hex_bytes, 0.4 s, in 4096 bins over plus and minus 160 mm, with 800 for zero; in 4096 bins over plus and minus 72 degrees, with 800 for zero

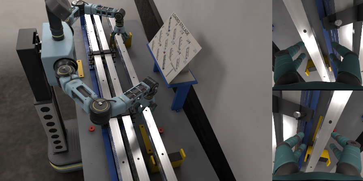R 133 1020 776, -1 100 0, 84 1 55, 68, tips 19 -42 131, 19 42 131, -19 42 131, -19 -42 131. L -53 1020 1455, -1 100 -1, -100 -1 5, 68, tips 19 42 131, 19 -42 130, -19 -43 131, -19 42 131. Base. Camera 1265, 6 74 67, 100 -8 0

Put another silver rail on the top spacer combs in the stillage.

75D8FB8FB80580295562F80080080080080080080080080080080080075F7168FB8058036A664D800800800800800800800800800800800800800800800
